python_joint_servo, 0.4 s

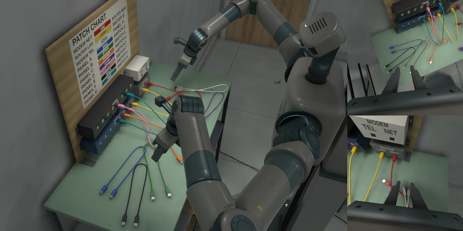R joints 113 52 -124 115 -108 58 -115, 649 -307 97, 42 2 -91, 5 -100 0, 34. L joints 129 73 -104 135 -82 83 -134, 472 336 259, 35 -10 -93, -26 -96 1, 36. Torso joints 633. Base. Camera 211 977 1054, 24 -70 -67, -94 -34 2
right.servo_j([1.973, 0.915, -2.165, 2.006, -1.878, 1.005, -2.003])
right.gripper.move(0.034)
left.servo_j([2.247, 1.278, -1.823, 2.352, -1.426, 1.451, -2.331])
left.gripper.move(0.036)
torso.move(0.633)
base.move(0.000, 0.000, 0.000)

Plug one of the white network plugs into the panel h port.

right.servo_j([1.926, 1.009, -2.194, 2.074, -1.981, 0.977, -2.005])
left.servo_j([2.246, 1.277, -1.824, 2.351, -1.428, 1.451, -2.330])
